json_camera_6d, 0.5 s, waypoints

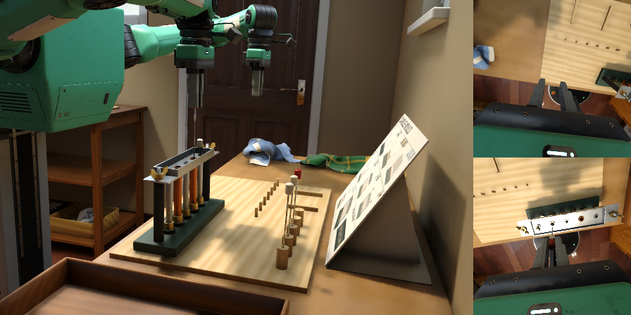R -90 -122 954, -3 97 22, -27 21 -94, 13. L 60 -194 1278, -4 97 22, -27 20 -94, 27. Base. Camera 387, 4 -97 -22
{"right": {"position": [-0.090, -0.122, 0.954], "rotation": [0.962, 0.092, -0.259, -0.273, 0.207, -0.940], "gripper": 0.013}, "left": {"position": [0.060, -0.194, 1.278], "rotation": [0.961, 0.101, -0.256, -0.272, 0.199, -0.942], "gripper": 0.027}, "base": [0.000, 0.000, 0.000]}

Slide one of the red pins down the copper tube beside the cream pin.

{"right": {"position": [-0.094, -0.039, 0.974], "rotation": [0.960, 0.099, -0.260, -0.276, 0.208, -0.939], "gripper": 0.000}, "left": {"position": [0.060, -0.194, 1.279], "rotation": [0.963, 0.097, -0.250, -0.265, 0.206, -0.942], "gripper": 0.027}, "base": [0.000, 0.000, 0.000]}
